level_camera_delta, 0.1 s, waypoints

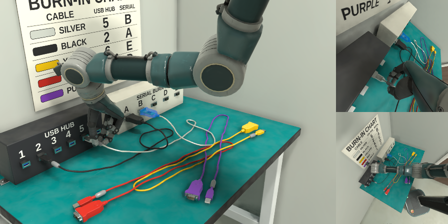R -185 429 802, -20 96 -18, 60 27 75, 11, tips 11 33 124, 24 58 126, 6 59 125, -10 43 56, -22 42 51. Base. Camera 486, 0 40 92, 100 0 0

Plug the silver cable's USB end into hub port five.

R500499497500500500507t501496499i500504499m500505499r500499500l500500500 B500500500
